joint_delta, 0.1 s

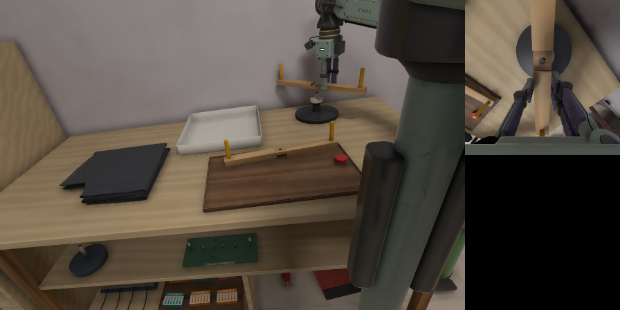R joints 26 107 -84 66 -77 102 -10, 830 98 132, 0 0 -100, 80 -60 0, 29. Torso joints 550. Base. Camera -95 243 417, 84 21 -51, 16 -98 -15

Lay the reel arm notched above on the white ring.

R501494496502494492498471 B500500500
